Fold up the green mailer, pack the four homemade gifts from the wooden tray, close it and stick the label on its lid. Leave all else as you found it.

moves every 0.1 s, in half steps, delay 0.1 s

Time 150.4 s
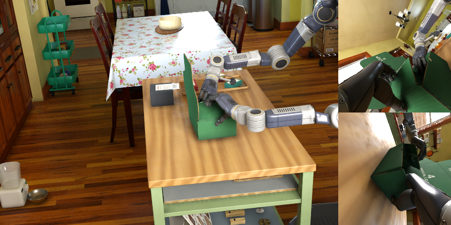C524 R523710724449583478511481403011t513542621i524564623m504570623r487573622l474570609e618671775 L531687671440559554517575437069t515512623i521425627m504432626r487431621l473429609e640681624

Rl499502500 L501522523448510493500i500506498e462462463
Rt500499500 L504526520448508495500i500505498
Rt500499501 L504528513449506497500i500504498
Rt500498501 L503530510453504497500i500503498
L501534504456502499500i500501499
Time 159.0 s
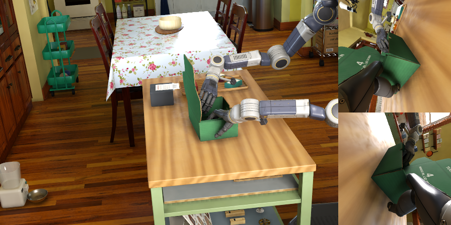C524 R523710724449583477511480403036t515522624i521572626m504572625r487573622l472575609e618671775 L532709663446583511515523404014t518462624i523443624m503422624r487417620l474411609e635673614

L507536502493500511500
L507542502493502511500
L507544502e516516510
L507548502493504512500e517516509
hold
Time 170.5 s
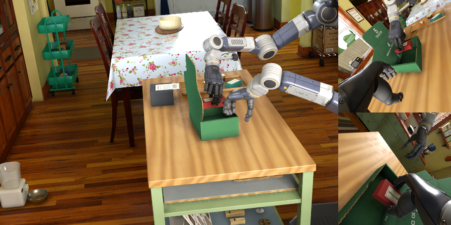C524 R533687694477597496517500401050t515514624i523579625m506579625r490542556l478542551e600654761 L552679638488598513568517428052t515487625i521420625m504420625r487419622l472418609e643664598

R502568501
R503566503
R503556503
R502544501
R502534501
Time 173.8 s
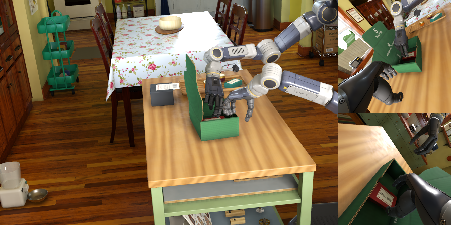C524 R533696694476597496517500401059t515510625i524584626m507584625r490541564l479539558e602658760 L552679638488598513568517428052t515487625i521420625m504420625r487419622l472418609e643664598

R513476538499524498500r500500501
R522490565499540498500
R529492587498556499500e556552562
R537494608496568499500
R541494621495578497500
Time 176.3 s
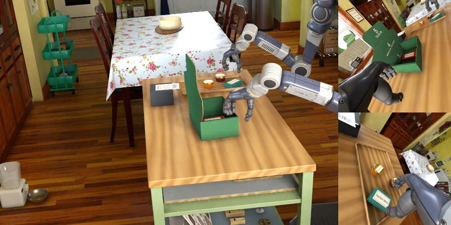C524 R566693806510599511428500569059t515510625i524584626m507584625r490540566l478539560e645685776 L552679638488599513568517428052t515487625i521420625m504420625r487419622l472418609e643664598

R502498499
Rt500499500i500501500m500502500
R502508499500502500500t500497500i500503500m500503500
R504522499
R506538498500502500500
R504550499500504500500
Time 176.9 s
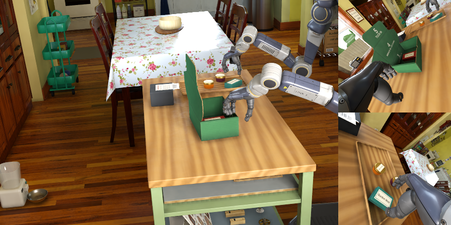C524 R566696806510599510428500570064t515507625i524587626m507586625r490540566l478539560e646686775 L552679638488599513568517428052t515487625i521420625m504420625r487419622l472418609e643664598

R504552499
R502544499
R502532501
R502520501
R502510501
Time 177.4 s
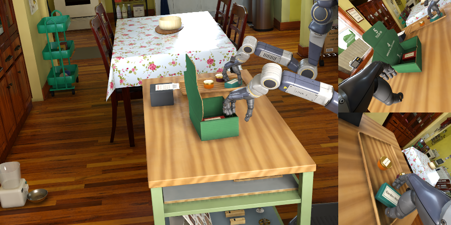C524 R567708806511599510429500571065t515507625i524587626m507586625r490540566l478539560e651688770 L552679638488599513568517428052t515487625i521420625m504420625r487419622l472418609e643664598

hold
R502502499
R502500499
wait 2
Rt500504500i499495500m500495500
Rt500511500i499488500m500488500
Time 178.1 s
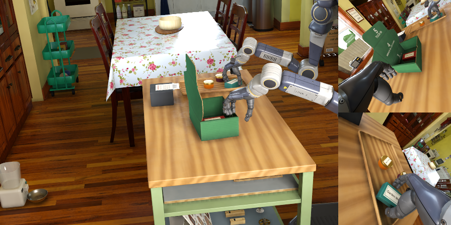C524 R567709806510599510429500571065t515507625i524587626m507586625r490540566l478539560e652688770 L552679638488599513568517428052t515487625i521420625m504420625r487419622l472418609e643664598

Rt500511500i500488500m500488500
Rt500511500i500489500m500490500
Rt500499500i500499500m500499500
Rt501504499i500499499m499499499r500500499l501500499
Rt501510498i499497499m499497498r500500497l501500497
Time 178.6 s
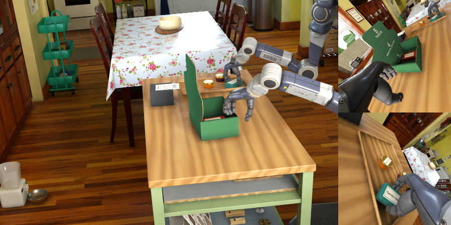C524 R567709806510599510429500571047t514514625i524576626m507576626r490540566l478539560e652688770 L552679638488599513568517428052t515487625i521420625m504420625r487419622l472418609e643664598

Rt501512498i499496499m500496498
R502492501m500495499r500500497l501500497
R502470501t501511499i500493499m500493499r500500497l501500498e491494517
R502446499l501500498
R500438494500496500500t500511499r500500497l500500498
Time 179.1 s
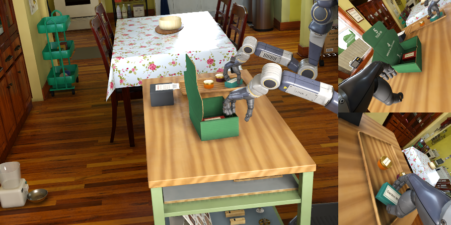C524 R567707806510599510429500571045t515516624i523576625m506576625r490540562l479539556e651688771 L552679638488599513568517428052t515487625i521420625m504420625r487419622l472418609e643664598

R496440480500488500500
R488446453500470500500m500495499r500501497l500500498
R479452425500450500500
R472458400500434500500
R466462381500422500500r500501499l500501499
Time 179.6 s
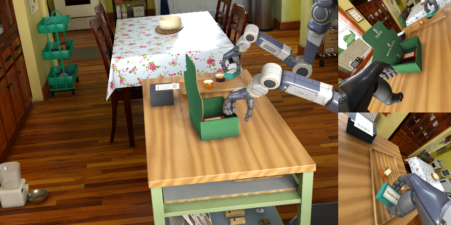C524 R564691796508599513415500553045t515515624i524575625m506575625r490541558l479539553e646686775 L552679638488599513568517428052t515487625i521420625m504420625r487419622l472418609e643664598

R466470372500416500500
R465476371500414500500e463482517
R465484379500418500500r499501499l500501499e460480518
R468492388498424501500e458478513
R471498396498430501500
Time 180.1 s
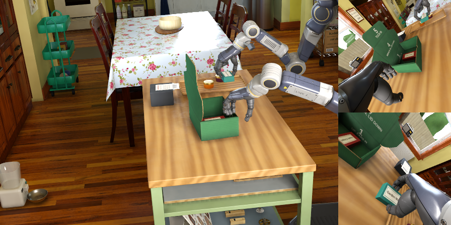C524 R553684762497599516402500479045t515515624i524575625m506575625r490542557l478541552e637682778 L552679638488599513568517428052t515487625i521420625m504420625r487419622l472418609e643664598

R472500400498432501500
R472500400498434501500
R470500400498434501500
R470502400498432501500
R470502400498432501500
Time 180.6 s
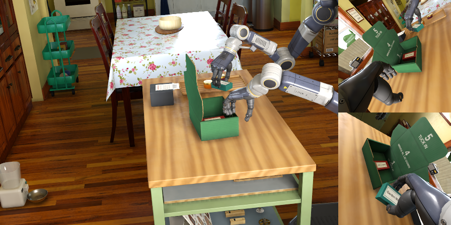C524 R545684733488599510436500423045t515515624i524575625m506575625r490542556l478541551e623674778 L552679638488599513568517428052t515487625i521420625m504420625r487419622l472418609e643664598

R470502400500434500500
R469504403500434500500
R469506403500434500500
R470504409498438501500
R479502431498454501500
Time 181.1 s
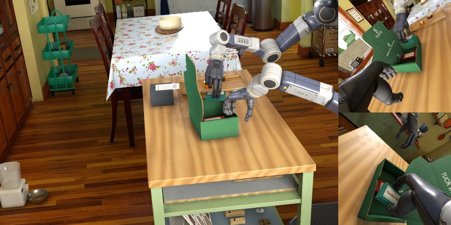C524 R536685706485599502495501400045t515515624i524575625m506575625r490542556l478541551e604659767 L552679638488599513568517428052t515487625i521420625m504420625r487419622l472418609e643664598

R490500459498472501500
R499500484498486501500
hold
R501498504
hold
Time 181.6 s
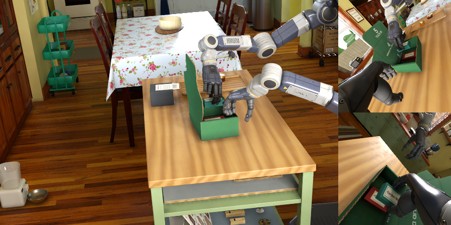C524 R533685694485599497520500402045t515515624i524575625m506575625r490542556l478541551e597650757 L552679638488598513568517428052t515487625i521420625m504420625r487419622l472418609e643664598

hold
R502518501
R502538501
R503554503
R503560503
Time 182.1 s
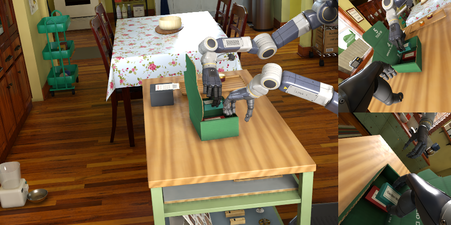C524 R532690694485599497520500402045t515515624i524575625m506575625r490542556l478541551e598651756 L552679638488598513568517428052t515487625i521420625m504420625r487419622l472418609e643664598

R503552503
R502538501
R502526501
R503516503
R503506503
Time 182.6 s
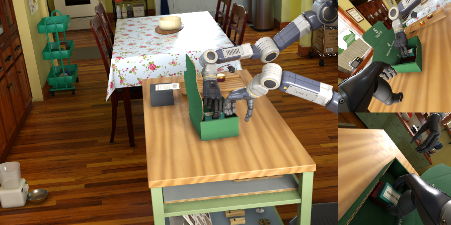C524 R532702694485599497520500402045t515515624i524575625m506575625r490542556l478541551e600654755 L552679638488598513568517428052t515487625i521420625m504420625r487419622l472418609e643664598

hold
hold
R502498501500500500500
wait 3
R503500503t501511499i499495500r500501500
Rt501504500i500498500m500498500
Rt500499500i500501500m500501500r500499500
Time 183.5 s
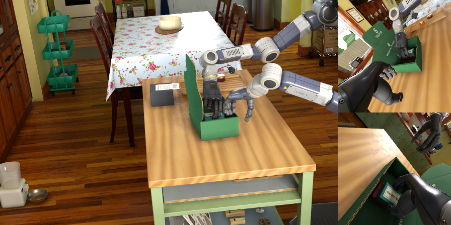C524 R532703694485599497520500402045t514515624i524575625m506575625r490542556l478541551e600655755 L552679638488598513568517428052t515487625i521420625m504420625r487419622l472418609e643664598

Rt500498500i500502500m500502500r500499500
Rt500497500i500503500m500503500
Rt500496500i500504500m500504500
R502498501t500498500m500504500l500500501
Rr500498503l501498502
R502496501t501501500i500501500r500499506l501498505
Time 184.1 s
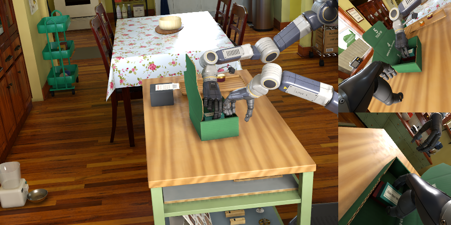C524 R532703695485599497520500402055t514511624i524580625m507581625r490542556l478541552e600655755 L552679638488598513568517428052t515487625i521420625m504420625r487419622l472418609e643664598

R502468501i500501500l500499504
R502432501r500500503l500500503
R504428507500502500500r500500502
R507448515r500500502l501500502
R509468537499508498500r500500502
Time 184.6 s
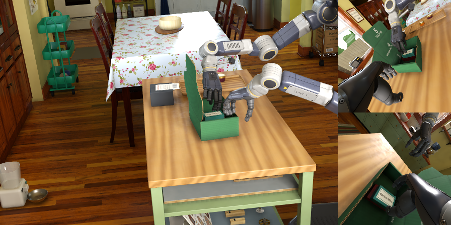C524 R533691695485599497519500402055t515511624i524581625m507582625r490540563l478539557e599653756 L552679638488598513568517428052t515487625i521420625m504420625r487419622l472418609e643664598

R510482562499516498500r500500502l500500502
R515490592499522498500r500500502l500500502
R520492615499528498500
R523494631499532496500e548536575
R525494639499534496500
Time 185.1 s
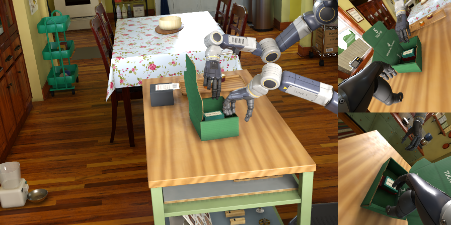C524 R536687718486599499499499400055t515511624i524581625m507582625r490540566l478539559e605660770 L552679638488598513568517428052t515487625i521420625m504420625r487419622l472418609e643664598

R524496641499534496500
R524498641499534496500
R523498631499532496500
R520498621499530496500
R518500614501528498500
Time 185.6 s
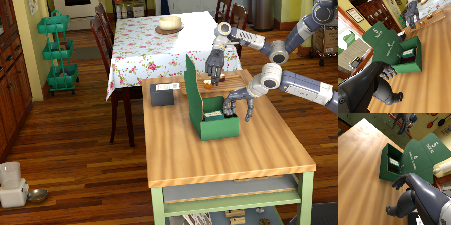C524 R542686756489599501468498405055t515511624i524581625m507582625r490540566l478539560e620668785 L552679638488598513568517428052t515487625i521420625m504420625r487419622l472418609e643664598

R518502609501526498500
R518504609499526496500e529498533
R518504609499526496500
R518506609499526498500
R518508609499528498500
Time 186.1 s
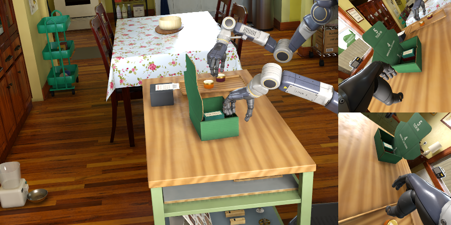C524 R547687786492600503445498417055t515511624i524581625m507582625r490540566l478539560e629669794 L552679638488599513568517428052t515487625i521420625m504420625r487419622l472418609e643664598

R518508609501528498500
R518508609501526498500
R518512607499526498500
R520514607499526498500
R516510587501522498500
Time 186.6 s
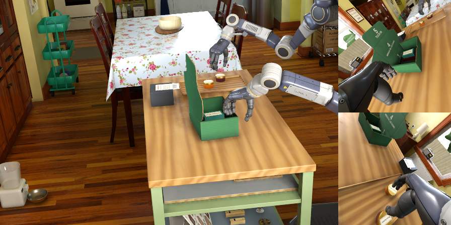C524 R551691817496600503425499434055t515511624i524581625m507582625r490540566l478539560e633667800 L552679639488599513568517428052t515487625i521420625m504420625r487419622l472418609e643664598

R512506559502516499500
R508504533500508500500
R503502518500504500500
R502498506
hold
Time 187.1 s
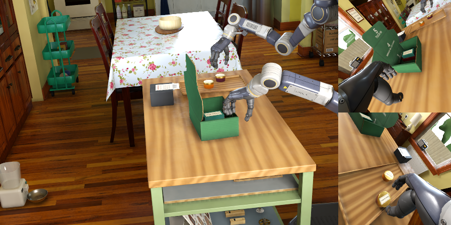C524 R553693829497600504418500442055t515511624i524581625m507582625r490540566l478539560e634664804 L552679639488599513568517428052t515487625i521420625m504420625r487419622l472418609e643664598

hold
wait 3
R501498496 L503500497
hold
hold
L502498499
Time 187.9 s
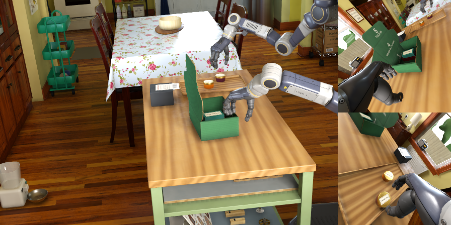C524 R553692829497600504419500442055t515511624i524581625m507582625r490540566l478539560e634664804 L552679638488599512568517428052t515487625i521420625m504420625r487419622l472418609e643664598

hold
R502504501t500494500i500507500m500507500
R502516501498496499500t500492500i500509500m500509500
R501532502494492495500
R499546502494490493500
R501552502494492495500
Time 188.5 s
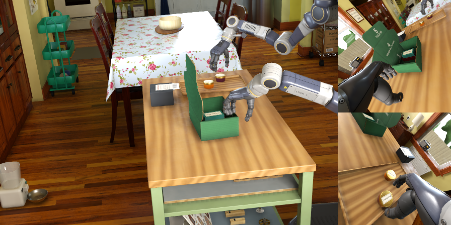C524 R553698829499600501421500439071t515504625i524590625m507590625r490540566l478539560e633663804 L552679638488599513568517428052t515487625i521420625m504420625r487419622l472418609e643664598

R501546502
R502536499
R504522499
R504510499
R502504499
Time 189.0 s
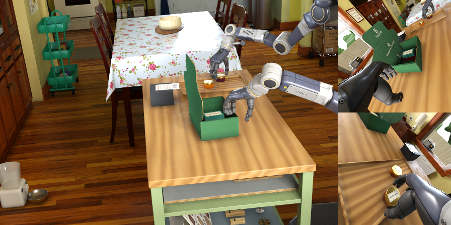C524 R553708830501600499423500437072t515504624i524590625m507590625r490540566l478539560e631662804 L552679638488599512568517428052t515487625i521420625m504420625r487419622l472418609e643664598

R502502499
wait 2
Rt500502500i500497500m500498500
Rt500511500i500489500m500489500
Rt500512500i500488500m500488500
Rt500511500i500488500m500488500
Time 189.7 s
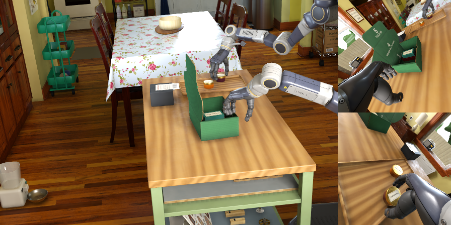C524 R553709830501600499422500437065t515507625i524586625m507587625r490540566l478539560e631663803 L552679638488599512568517428052t515487625i521420625m504420625r487419622l472418609e643664598

Rt500503500i500495500m500495500
Rt500499500i499500500m500499500
Rt500505499i499499499m500499499r500500499l501500499
Rt501510499i500497500m500497499r500500497l501500497
R502496499t501512499i500495500m500495499
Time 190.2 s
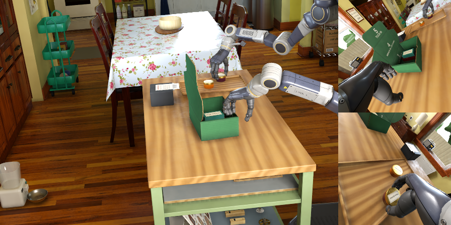C524 R553709830501600499422500437051t515513625i523578625m507579626r490540566l478539559e631663803 L552679638488599512568517428052t515487625i521420625m504420625r487419622l472418609e643664598

R502476499t500512499i500493500m500493499r500500497l501500497e501492510
R501448498i499492499m500492499r500500497l501500498
R502438493l501500498
R502442487t501512498r500500497l500500498
R500452466
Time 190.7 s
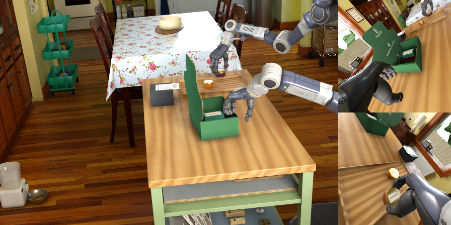C524 R553700829500600500422500437048t515514625i524577626m507577626r490540561l479539555e632661805 L552679638488599512568517428052t515487625i521420625m504420625r487419622l472418609e643664598

R495458441i500494499r500501497l500500498
R492464412
R490466392
R489470374r500501498l500501499
R487474360e495528462
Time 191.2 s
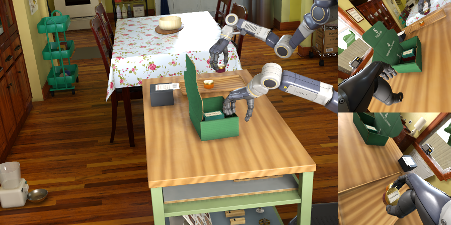C524 R551689811501600500422500437048t515514624i524576625m507577626r490541558l479539553e632667800 L552679638488599512568517428052t515487625i521420625m504420625r487419622l472418609e643664598

R485478354
R485480352i499495499r499501499l500501499
R486484356498502501500
R487488362
R488492372
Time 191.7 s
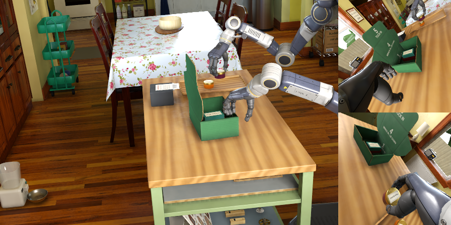C524 R547684771501600500422500437048t515514624i524577625m507577626r490542556l478541551e629673788 L552679638488599512568517428052t515487625i521420625m504420625r487419622l472418609e643664598

R489496382
R491498386e475496472
R491500386
R489500388
R489500388
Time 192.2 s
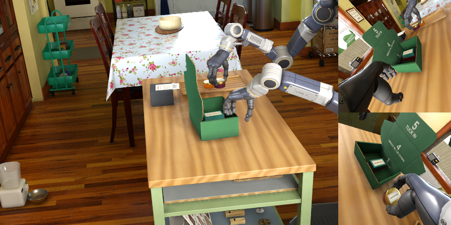C524 R543683738501600500422501438048t515514624i524577625m507577626r490542556l478541551e622673779 L552679638488599513568517428052t515487625i521420625m504420625r487419622l472418609e643664598

R491498386
R491498386
R489500386
R489502386499502502500
R491504386
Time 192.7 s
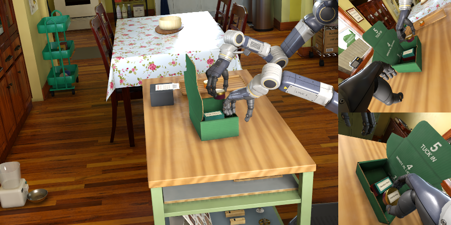C524 R540683706501600500422501438048t515514624i524577625m507577626r490542556l478541551e612669766 L552679638488599513568517428052t515487625i521420625m504420625r487419622l472418609e643664598

R492504390e466466441
R493502414
R496500445
R499500475
R501496496
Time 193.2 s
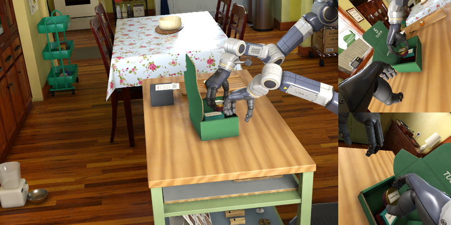C524 R537685680501600500421500438048t515514624i524577625m507577626r490542556l478541551e605662752 L552679638488598513568517428052t515487625i521420625m504420625r487419622l472418609e643664598

hold
hold
hold
hold
R501500504
R502500506 L503498503
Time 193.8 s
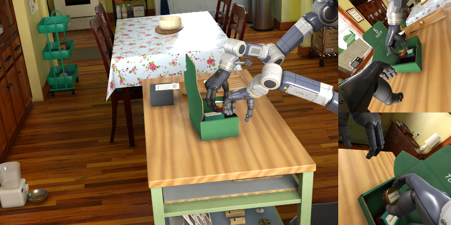C524 R537685679500600499421500438048t515514624i524577625m507577626r490542556l478541551e605661751 L552679638488598513568517428052t515487625i521420625m504420625r487419622l472418609e643664598

hold
hold
L503498503
hold
R502504501
R503522503
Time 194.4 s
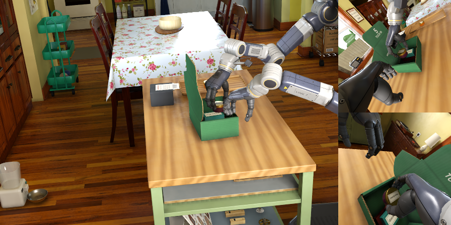C524 R537685679500600499421500438048t515514624i524577625m507577626r490542556l478541551e605661751 L552679638488598513568517428052t515487625i521420625m504420625r487419622l472418609e643664598

R503544503
R501562504
R502568501
R502562501
R502552501
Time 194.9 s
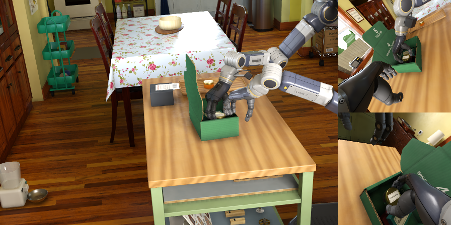C524 R537700679501600499421500438048t515514624i524577625m507577626r490542556l478541551e609666752 L552679638488598513568517428052t515487625i521420625m504420625r487419622l472418609e643664598

R502540501
R502530501
R501522504
R501512504
R503504503
